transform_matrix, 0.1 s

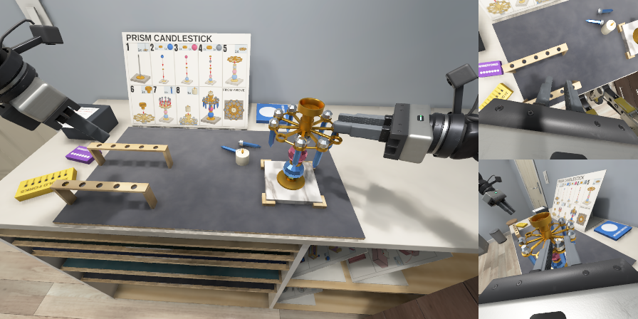R 453 -175 200, 49 85 -20, 87 -50 0, 24. L 410 293 190, 36 -23 -90, -54 -84 0, 24. Base. Head 3 44. Camera 122 5 412, 72 4 -69, 6 -100 0
right matrix: 0.099 0.868 0.487 0.453 0.176 -0.497 0.850 -0.175 0.979 0.001 -0.202 0.200; gripper: 0.024
left matrix: 0.762 -0.537 0.361 0.410 -0.487 -0.844 -0.227 0.293 0.427 -0.003 -0.904 0.190; gripper: 0.024
base: 0.000 0.000 0.000
head: 0.057 0.766

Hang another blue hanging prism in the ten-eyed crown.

right matrix: 0.116 0.860 0.496 0.441 0.188 -0.510 0.840 -0.197 0.975 -0.004 -0.221 0.220
left matrix: 0.656 -0.683 0.320 0.442 -0.618 -0.730 -0.291 0.251 0.432 -0.007 -0.902 0.172; gripper: 0.027
